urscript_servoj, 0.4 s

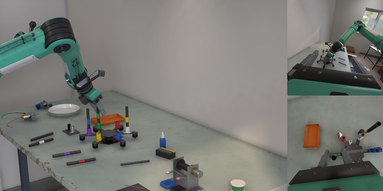R joints -57 139 37 111 -111 43 80, 646 -271 109, 50 -1 -87, -4 -100 -1, 40. L joints 51 28 -29 108 -74 58 -32, 565 18 351, 4 -100 -7, -100 -4 1, 110. Torso joints 578. Camera -431 -1907 731, 60 75 -28, 77 -63 -3
servoj([-0.9884, 2.4255, 0.6514, 1.9361, -1.9322, 0.7582, 1.3974]) # right
rq_move(161) # right
servoj([0.8831, 0.4800, -0.5128, 1.8908, -1.2844, 1.0157, -0.5530]) # left
rq_move(0) # left
set_torso([0.578])

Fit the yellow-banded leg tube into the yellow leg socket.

servoj([-0.9653, 2.4240, 0.6533, 1.9406, -1.9045, 0.7670, 1.3778]) # right
rq_move(157) # right
servoj([0.8827, 0.4805, -0.5127, 1.8918, -1.2844, 1.0154, -0.5527]) # left
